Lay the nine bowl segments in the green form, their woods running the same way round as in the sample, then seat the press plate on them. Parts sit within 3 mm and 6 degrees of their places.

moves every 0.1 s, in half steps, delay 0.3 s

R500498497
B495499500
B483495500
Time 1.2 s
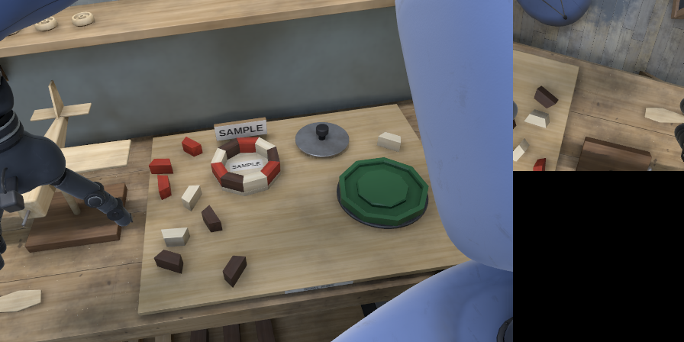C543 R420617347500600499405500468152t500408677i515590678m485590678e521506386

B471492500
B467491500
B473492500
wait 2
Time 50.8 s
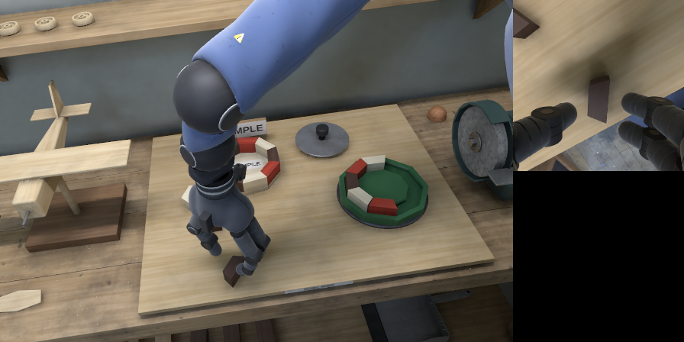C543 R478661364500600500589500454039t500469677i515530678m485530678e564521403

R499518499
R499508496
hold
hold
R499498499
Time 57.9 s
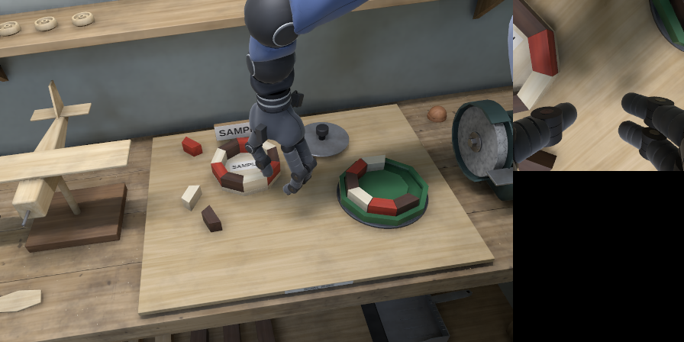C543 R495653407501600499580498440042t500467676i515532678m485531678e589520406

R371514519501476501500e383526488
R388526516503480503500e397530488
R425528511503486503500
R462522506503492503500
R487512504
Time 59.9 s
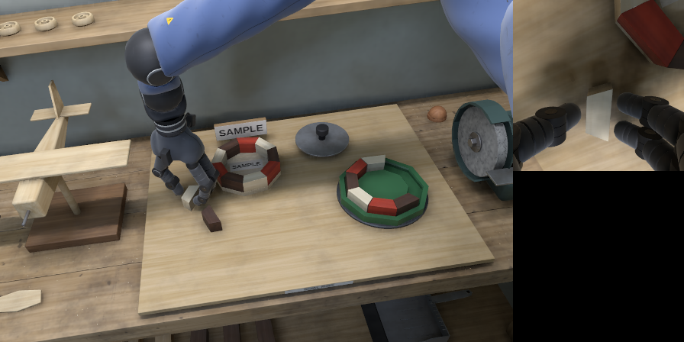C543 R451669414500600500594500465034t500471676i515527678m485528678e550533404

R499500496t500505500m500495500
R499502496t500505500i500496500m500495500
R500504497t500505500i500496500m500495500
R499504499t500505500i500496500m500495500
Rt500505500i500496500m500495500
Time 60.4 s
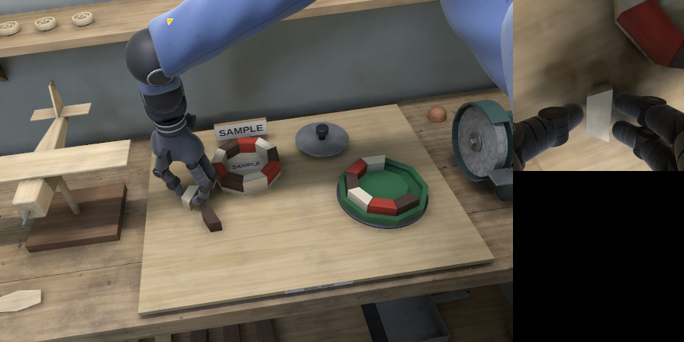C543 R451669414500600500593500464026t500475676i515524678m485524678e550533404

Rt500501500i500499500m500499500
Rt500505498i500497499m500496499
Rt500508496i500494497m500494497
R500496497t500510496i500493497m500493497
R500484497i500492497m500492497
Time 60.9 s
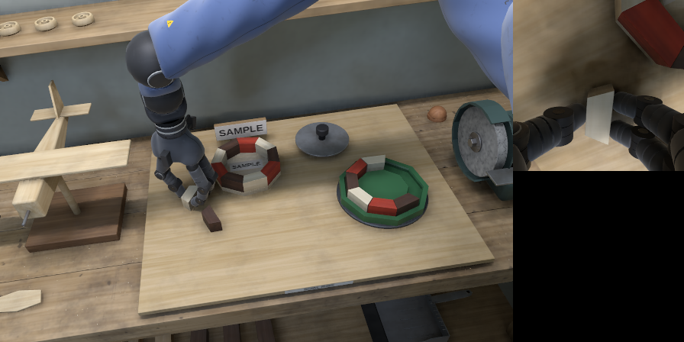C543 R451670414500600500593500464021t500478677i515522678m485521679e550534404

R500468497i500493498
R507446496
R520430495
R554434493e557454495
R591456491e583460503
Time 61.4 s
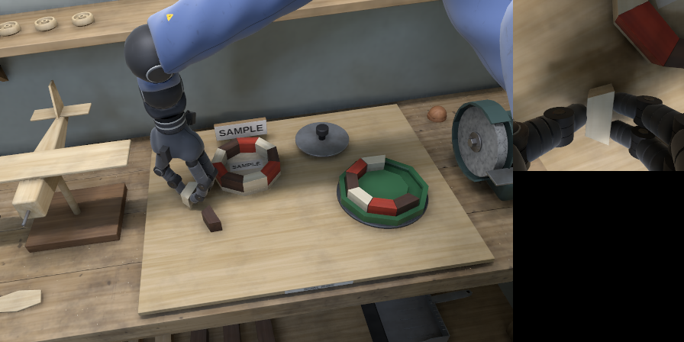C543 R452664414500600500593500464019t500479676i515521677m485521678e552530404

R620476490500502500500
R637492487
R646498487e630488511
R645498486e627488503
R643498485500502497500e629492498
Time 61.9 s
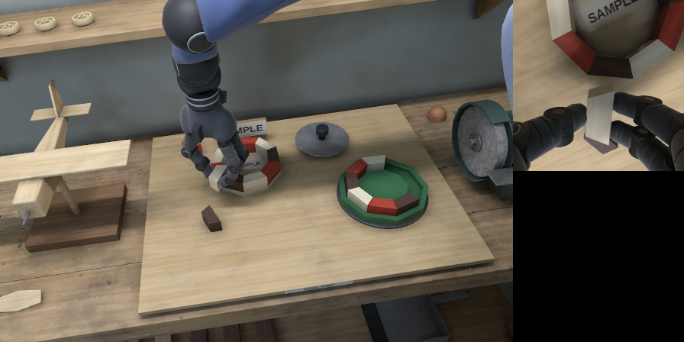C543 R477654412499600501593501464019t500479676i515521677m485521678e577520405

R645498486e632496493
R643498487e635500487
R645498486e636504480
R646500487e639508472
R645498486e641512465
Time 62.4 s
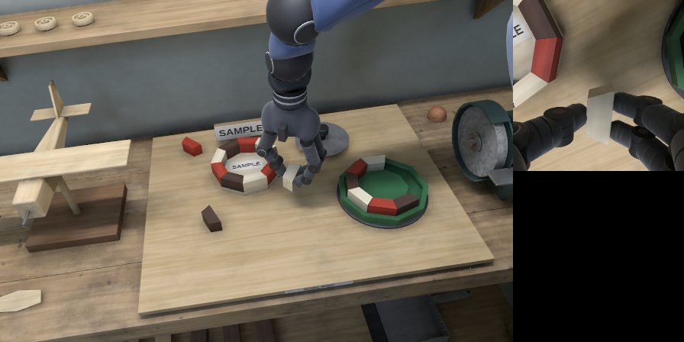C543 R516654409499600501593501463019t500479676i515521677m485521678e614518403

R645498486500502497500e645518458
R643498487e641522451
R633502489e630528447
R615506490e614534451
R578508492e580536470
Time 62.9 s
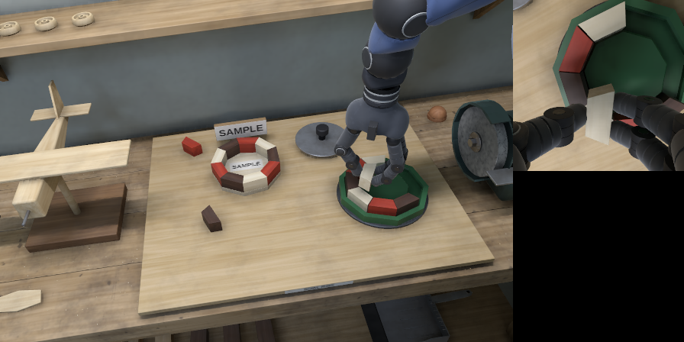C543 R554654406499600501592502462019t500479676i515521677m485521678e653521393

R540506495e545534490
R514504497
R501500499
hold
hold
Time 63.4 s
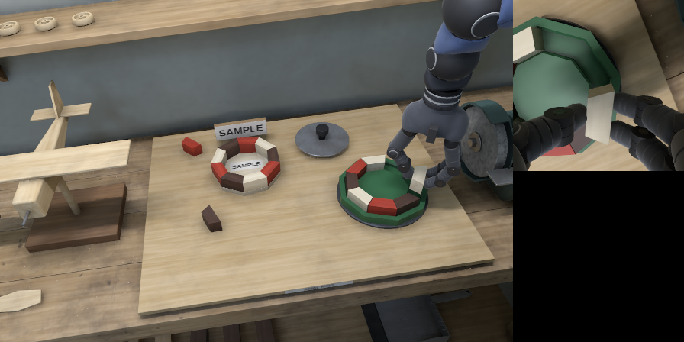C543 R573656405499600501592501462019t500479676i515521677m485521678e671529386

hold
hold
R497510497499502499500e501518510
R497522497497502497500e502532520
R497528497e505546523
R494528497
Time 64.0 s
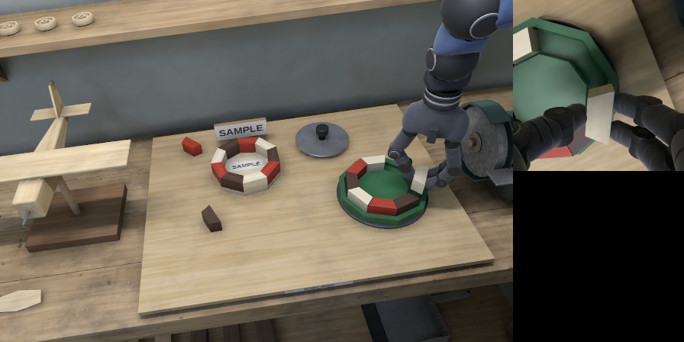C543 R573656405500600501592500462019t500479676i515521677m485521678e671529387

R496526496
R496518496
hold
R499502496
hold
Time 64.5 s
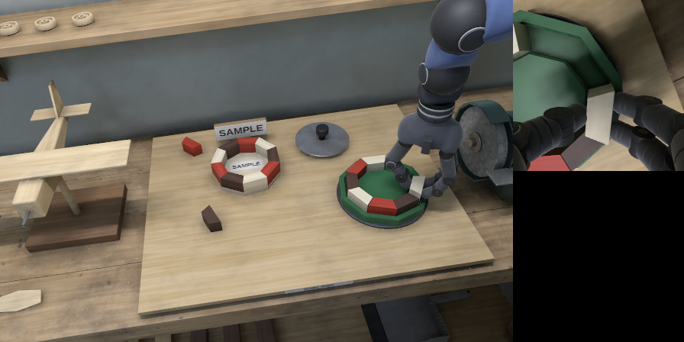C543 R572664405501600500592499461019t500479676i515521677m485521678e670536391

hold
R499498499t500507498i500495499m500494498
R499500499t500502499i500498499m500498499
R499502499t500499500i500501500m500501500
Rt500498500i500502500m500502500
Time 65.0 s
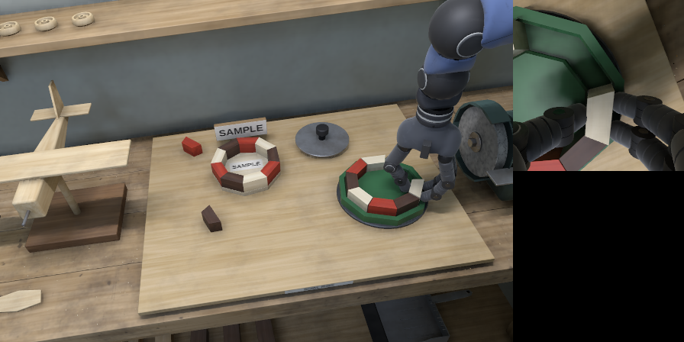C543 R572665405501600500592499461019t500479676i515521677m485521678e670537392

R497492497t500497500i500503500m500503500
R497480497t500496500i500504500m500504500
R496458496500498500500t500491500i500508500m500508500
R487440496500496500500m500507500
R461442494500490500500m500505500e475464499
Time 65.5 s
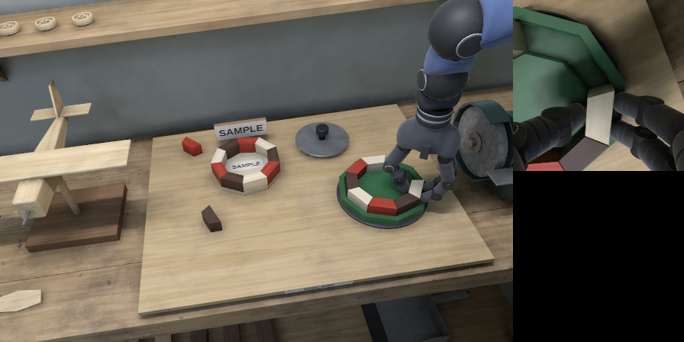C543 R572665405501600500592499461025t500476676i515524678m485523678e670536391

R428456491500484500500e437458519
R394476491500476500500t500499500m500501500e403462538
R374492490500470500500e384472547
R366498490499468501500e376480547
R367498489499468501500e375486543
